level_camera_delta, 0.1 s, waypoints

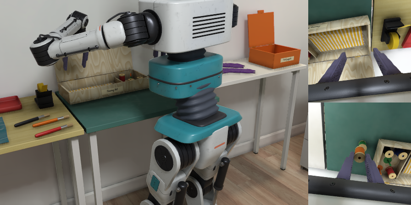R 16 449 1755, -8 99 14, -86 0 -51, 31. L -382 399 1516, -26 87 43, -86 0 -51, 78. Base. Camera 580, -1 36 93, 100 2 0

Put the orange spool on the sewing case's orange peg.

R376500534501500501490 L500501499500501500500
